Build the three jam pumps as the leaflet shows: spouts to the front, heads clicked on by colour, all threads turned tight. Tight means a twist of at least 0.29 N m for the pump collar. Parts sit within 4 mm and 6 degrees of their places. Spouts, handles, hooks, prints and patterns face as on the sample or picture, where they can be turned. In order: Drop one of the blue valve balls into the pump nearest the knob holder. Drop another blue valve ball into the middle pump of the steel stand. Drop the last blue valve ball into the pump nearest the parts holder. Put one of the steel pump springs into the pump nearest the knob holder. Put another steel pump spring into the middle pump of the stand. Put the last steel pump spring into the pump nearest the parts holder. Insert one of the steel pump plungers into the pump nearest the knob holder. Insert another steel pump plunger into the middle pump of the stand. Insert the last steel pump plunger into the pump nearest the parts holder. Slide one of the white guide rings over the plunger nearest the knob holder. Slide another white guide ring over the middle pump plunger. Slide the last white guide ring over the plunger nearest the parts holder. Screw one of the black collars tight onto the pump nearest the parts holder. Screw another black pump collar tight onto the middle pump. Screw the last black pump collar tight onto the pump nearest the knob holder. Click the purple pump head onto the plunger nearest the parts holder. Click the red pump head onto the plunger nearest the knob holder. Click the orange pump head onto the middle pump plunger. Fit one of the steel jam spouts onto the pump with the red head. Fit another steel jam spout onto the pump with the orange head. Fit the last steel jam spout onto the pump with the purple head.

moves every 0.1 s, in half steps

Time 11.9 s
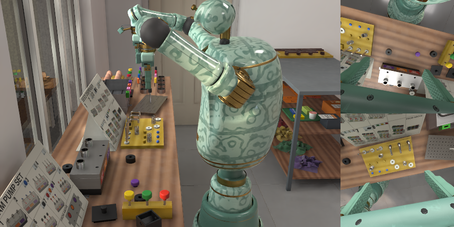C522 R461615708500600500497500600110e525578735 L478616611500600500503500400110e488552540

hold
B499498494
B497494480
R503500502 B494489463
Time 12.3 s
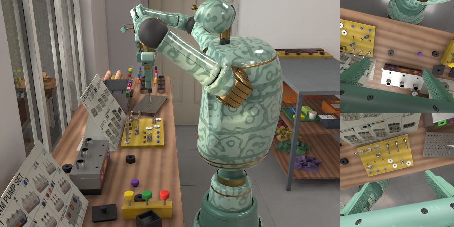C522 R466615713500600501502499600110e529578737 L479616615501600500499500400110e487552543

B492485449
B490483441
L504498501 B490483440
B491485446
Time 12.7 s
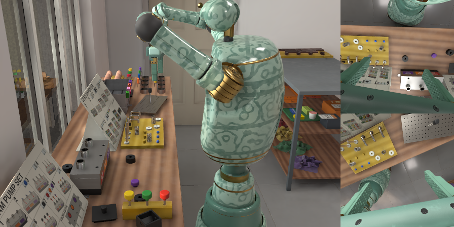C522 R492615737500600500519500598110e557578748 L487616639500600500481500402110e482552565

B493488458
L498500496 B496492475
B499496488
B499495485
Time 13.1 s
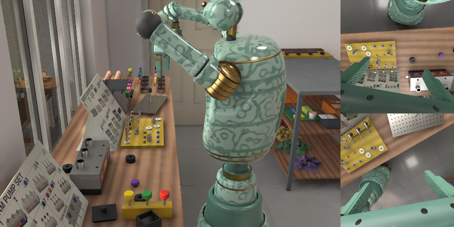C522 R503615745500600500526500596110e572578752 L491616647500600500474500403110e481552576

B498490470
B496485453
B495482442
B495480440
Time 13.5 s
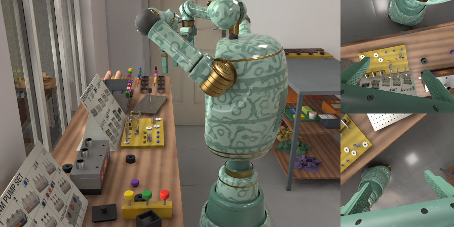C522 R528616761500600500541500591110e593578756 L501616666500600499460500408110e480552593

B496482444
B497485454
B498490469
B499496487
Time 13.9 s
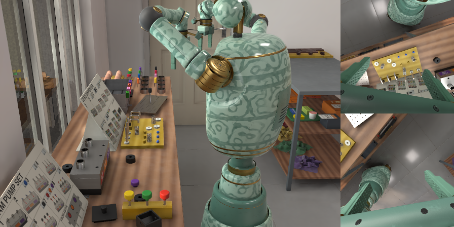C522 R549616770500600500551500586110e616578758 L511616679500600499449499414110e481552613

hold
hold
hold
hold
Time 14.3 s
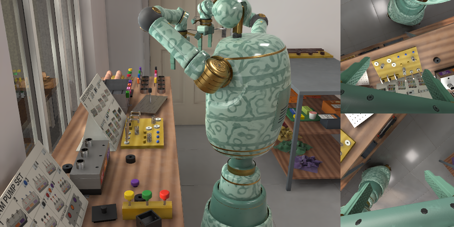C522 R548615769500600500551500586110e617578758 L510616678500600500449500414110e481552613

hold
hold
hold
L494512501500498500460
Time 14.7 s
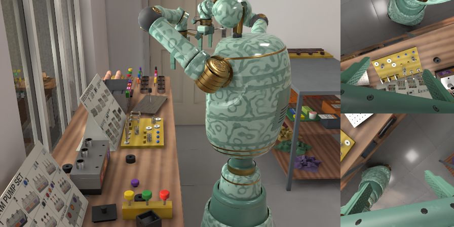C522 R548615769500600500551500586110e617578758 L510616678500600500449500414110e481552613

L489530502500496500460
L479556504500494500460
L468576506500492500463
L462586507500490500500
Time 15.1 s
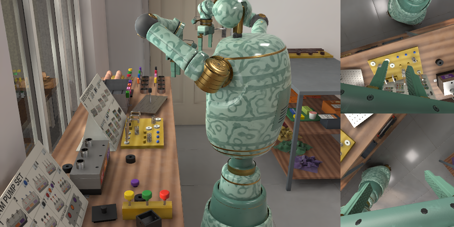C522 R548615770500600500551500586110e617578758 L505630680501600499454499411037e478558615

L462590507502490501500
L464592508502490501500
L464592508502490501500
L461590509500490500500
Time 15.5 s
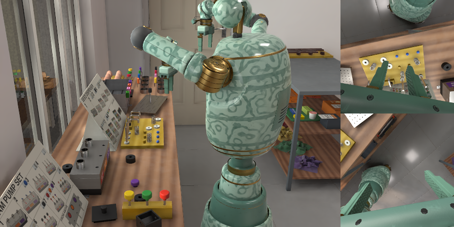C522 R548615770500600500551500586110e617578758 L496651681500600499461500408037e473570617

L462590507500490500500
L464590508502490501500
L464590508502490501500
L464588508502490501500
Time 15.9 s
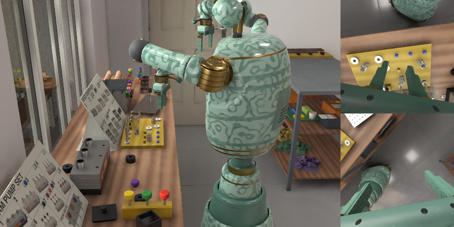C522 R548615770500600500551500586110e617578758 L489669683501600499467499406037e470584620

L465582507502490501500
L474560505502492501500
L485538504
L494516501
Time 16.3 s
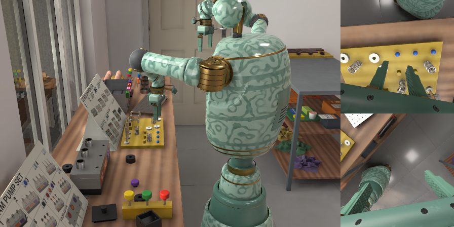C522 R548615770500600500551500586110e617578758 L483684684500600500472500404037e470594622

hold
L500498500
hold
L501502498
L501510498
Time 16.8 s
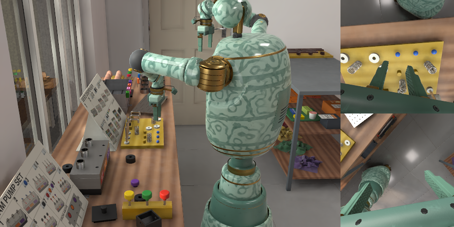C522 R548615770500600500551500586110e617578758 L483684684500600500472500404037e470594622

L501524498
L501544498
L501558498
L501562498
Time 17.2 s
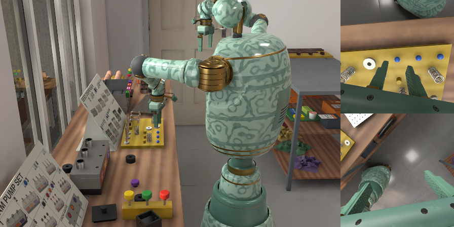C522 R548615770500600500551500586110e617578758 L484695684500600500472500404037e471600623

L500558500
L501544498
L501528498
L501514498
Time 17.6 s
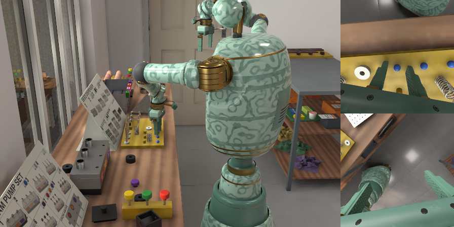C522 R548615770500600500551500586110e617578758 L484703684500600500472500404037e472608625

L500504500
hold
hold
L500498500500500500463
hold
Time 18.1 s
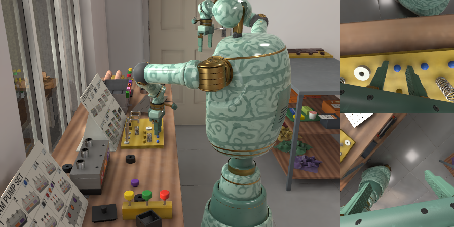C522 R548615770500600500551500586110e617578758 L484704684500600500472500404037e473608625

hold
hold
hold
hold
L500486497500496500500
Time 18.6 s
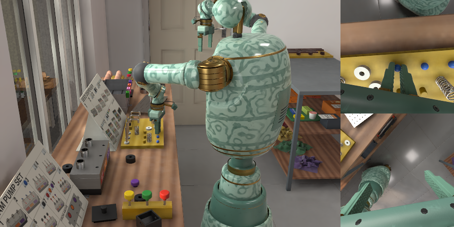C522 R548615770500600500551500586110e617578758 L484703684500600500473500404013e473608625

L496472489500494500500
L482458467500488500500
L469450445500480500500
L458448429498476499500
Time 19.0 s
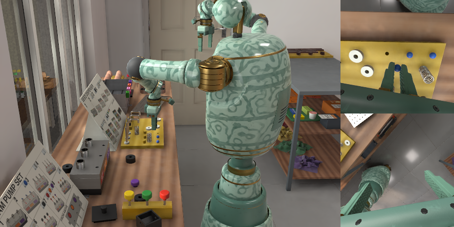C522 R548615770500600500551500586110e617578758 L479694675500600500484500401013e467601618

L454452421498474499500
L452456417498474499500
L450460413498474499500
L450464413498474499500
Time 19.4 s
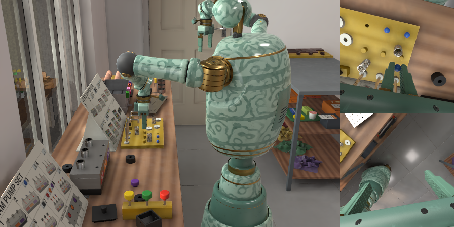C522 R548615770500600500551500586110e617578758 L468684657500600500504500400013e460592599

L448466412500474500500
L450468410500472500500
L450470410498474499500
L447472411497474500500
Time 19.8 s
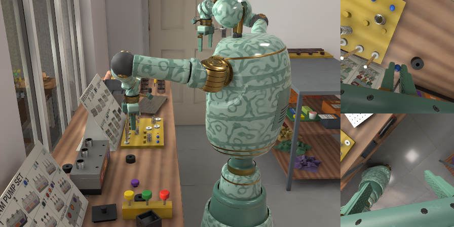C522 R548615770500600500551500586110e617578758 L456677638501600500524500403013e459586578

L448474412497474500500e511498408
L448476412498474499500e514510411
L447480411500474500500e520514413
L448482409499474502500e525510416
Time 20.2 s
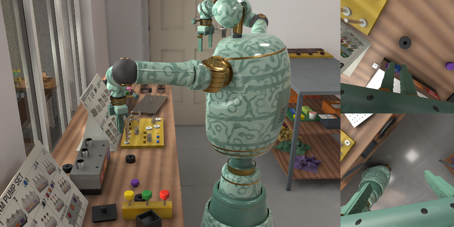C522 R548615770500600500551500586110e617578758 L445672618501600500543500410013e462587557

L448480409499474502500e526506432
L447484411498474499500e527516437
L447484411498474499500
L448488409499474502500
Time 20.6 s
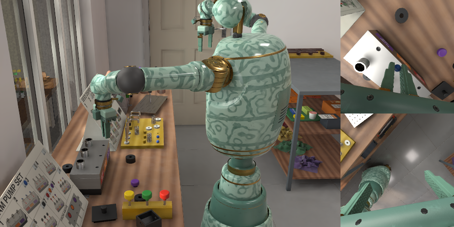C522 R548615770500600500551500586110e617578758 L435669601501600500558499419013e468590542

L447488411499474502500
L447492411498474499500
L447494411500474500500
L448494412499474502500
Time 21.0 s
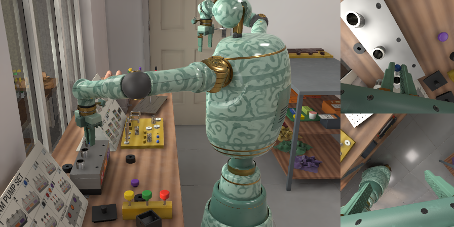C522 R548615770500600500551500586110e617578758 L421667579501600500575499434013e473592534

L452496420499478502500
L463498440499484502500
L476498462499488502500
L489498482
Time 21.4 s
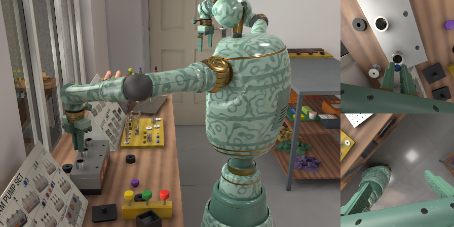C522 R548615770500600500551500586110e617578758 L414667567501600500582499443013e474593533

hold
hold
hold
hold
L500510500
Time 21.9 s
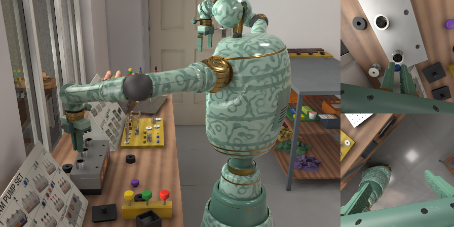C522 R548615770500600500551500586110e617578758 L414667567500600500582500443013e474593533

L500524500
L502536501
L502542501
L500536500
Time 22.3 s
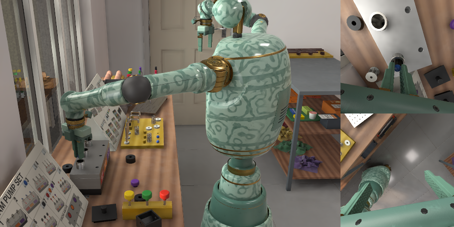C522 R548615770500600500551500586110e617578758 L414675567501600500582499443013e473595534

L500526500500500500500
L501514498
L503504500
hold
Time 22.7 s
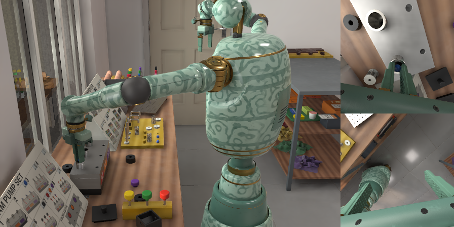C522 R548615769500600500551500586110e617578758 L414678567501600500582499443013e473596535

hold
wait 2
L500498500500500500524
hold
hold
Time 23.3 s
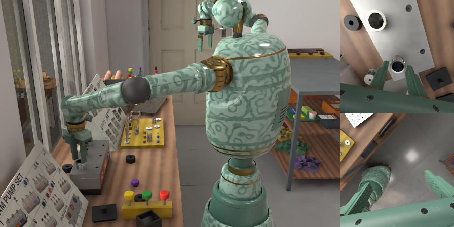C522 R548615770500600500551500586110e617578758 L414678567501600500582499443037e473596535

hold
L503494502
L508484509500502500500
L523478527500506500500
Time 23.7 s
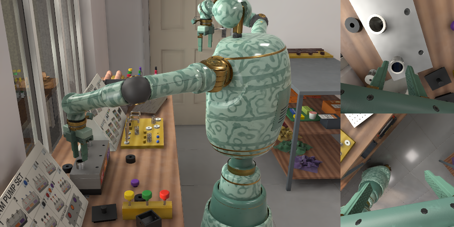C522 R548615769500600500551500586110e617578758 L415676568501600500582499442037e473596534

L542480551500510500500
L555482571500512500500
L562488578500514500500
L565492583500514500500
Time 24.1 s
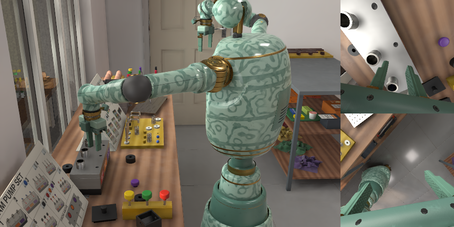C522 R548615770500600500551500586110e617578758 L428673584500600499575499434037e474594534

L567496585500514500500
L567500585501514498500
L567502585501514498500
L567504585500514500500
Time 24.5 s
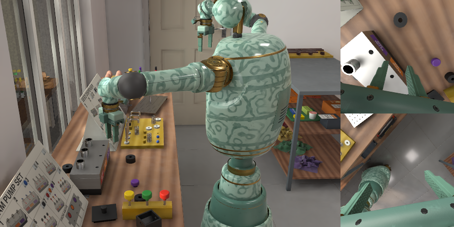C522 R548615770500600500551500586110e617578758 L442673603500600499568499427037e470593540

L565506583500514500500
L567508585501514498500
L567510585501514498500
L565512583501514498500e472500574
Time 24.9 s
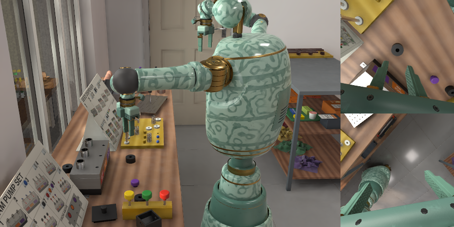C522 R548615770500600500551500586110e617578758 L455674620500600499561499420037e463594553

L565514583501514498500
L565518583500514500500
L566522582500514500500
L563526579503514500500
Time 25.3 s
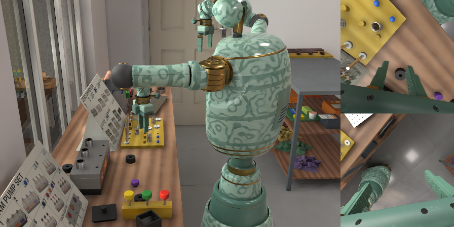C522 R548615770500600500551500586110e617578758 L472679640500600498551499414037e458596573

L562532578503514500500
L555542573500514500500
L549552564500514500500
L537552545503512500500
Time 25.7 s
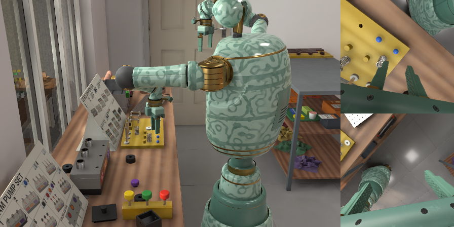C522 R548615770500600500551500586110e617578758 L483689655500600498541499409037e459603593

L519544522503508500500
L505530506
hold
hold
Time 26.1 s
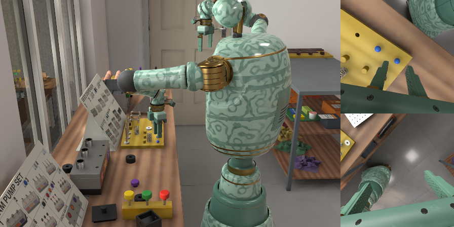C522 R548615770500600500551500586110e617578758 L485695657500600499539499408037e460608597

hold
hold
L498508499
L500518500
L500528500
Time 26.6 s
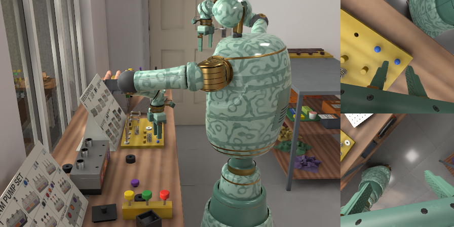C522 R548615770500600500551500586110e617578758 L485696657500600500539499408037e461609597

L498536499
L501532498
L501520498
L501510498
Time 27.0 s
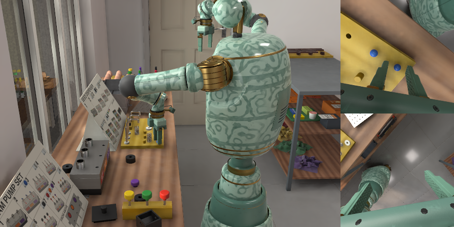C522 R548615770500600500551500586110e617578758 L485703657500600499539499408037e462613598

hold
hold
L500498500500500500463
hold
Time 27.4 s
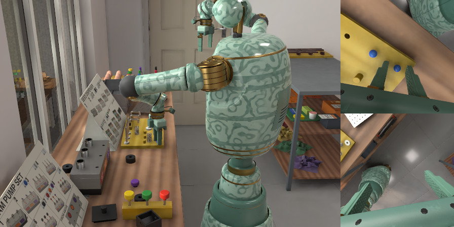C522 R548615770500600500551500586110e617578758 L485704657500600499539499408036e462614598

hold
hold
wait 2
L501484498
L498464496500498500500
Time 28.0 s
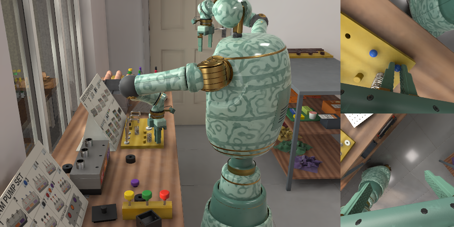C522 R548615770500600500551500586110e617578758 L485702657500600500539499408013e461613598

L485444484500494500500
L470430470500490500500
L456428455498490499500
L445436444498490499500
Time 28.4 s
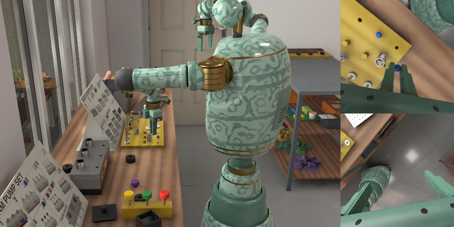C522 R548615770500600500551500586110e617578758 L478688651500600500544500410013e459603588

L437446438500490500500
L432456434500490500500
L429462432497488500500
L427466431497488500500
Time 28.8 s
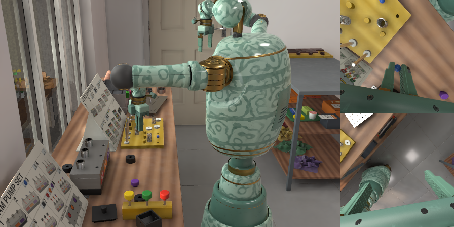C522 R548615770500600500551500586110e617578758 L465679639501600500551500414013e459595570

L427472431500490500500
L425476430500490500500
L427478428499488502500
L425478430499488502500
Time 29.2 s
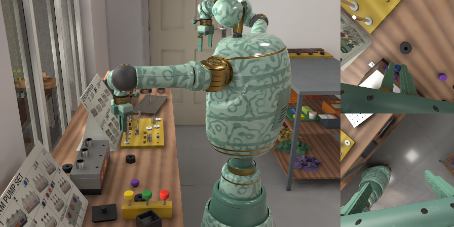C522 R548615769500600500551500586110e617578758 L449673623501600500558500418013e462592555

L425480430499490502500
L425484430498490499500
L425486427498488499500
L424486428499488502500
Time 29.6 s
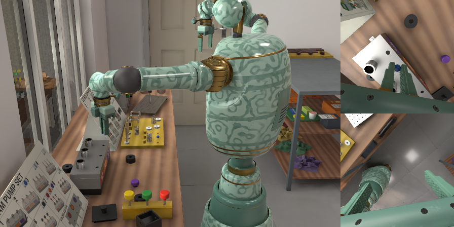C522 R548615770500600500551500586110e617578758 L430668606501600500565499424013e466592547

L427488431499490502500
L433492435499492502500
L450494450499492502500
L467496468
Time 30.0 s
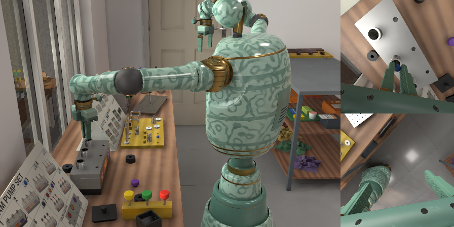C522 R548615769500600500551500586110e617578758 L416667592501600499571499429013e467592545

L484498485
hold
hold
hold
hold
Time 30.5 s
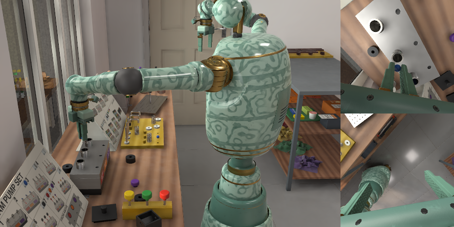C522 R548615770500600500551500586110e617578758 L413667590501600499571499429013e466592546

L502510501
L500524500
L500536500
L500542500
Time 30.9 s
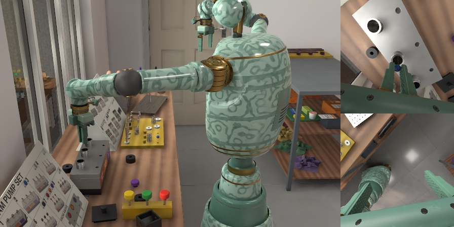C522 R548615770500600500551500586110e617578758 L413671590501600499571499429013e466594547

L501538498
L501528498
L501514498
hold
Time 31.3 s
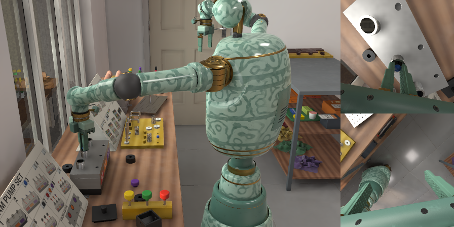C522 R548615770500600500551500586110e617578758 L413678590501600499571499429013e465597547

L500500500
hold
L500498500500500500524
hold
hold
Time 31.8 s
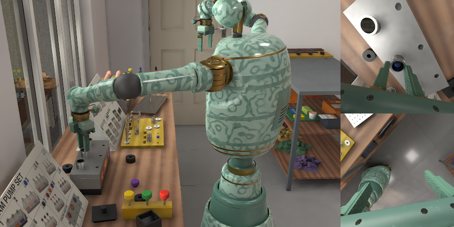C522 R548615770500600500551500586110e617578758 L413678590501600499571499429037e465597548

hold
L502498501
L506490505
L515480514
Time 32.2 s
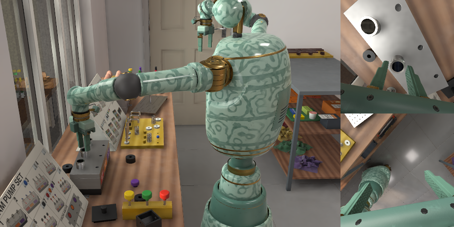C522 R548615770500600500551500586110e617578758 L414677590500600499571499429037e465596547

L533478537e499484502
L551482558e497482508
L563490572
L569496579
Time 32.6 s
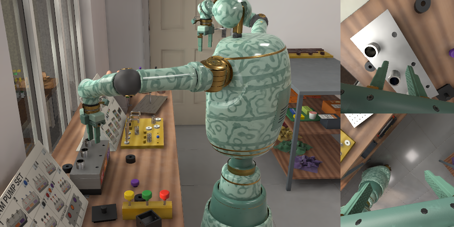C522 R548615770500600500551500586110e617578758 L424673602500600499571499430037e465593549

L572504581
L572506581
L570510580
L570512580
